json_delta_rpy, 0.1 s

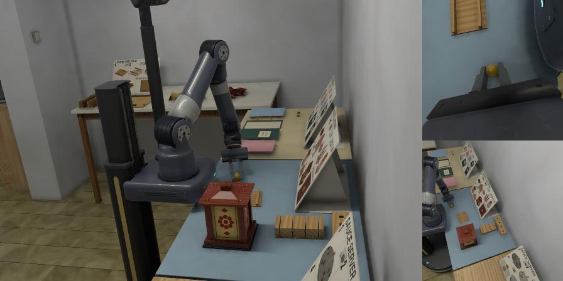R 241 182 18, 19 -56 -81, -95 -31 -1, 25. Base. Camera 695 -1394 777, -31 89 -34, 95 30 -10

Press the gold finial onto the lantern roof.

{"arm": {"position": {"x": 4.2, "y": -3.3, "z": 9.3}, "rotation": {"roll": -0.3, "pitch": 0.1, "yaw": -1.0}, "grip": 0.00}}
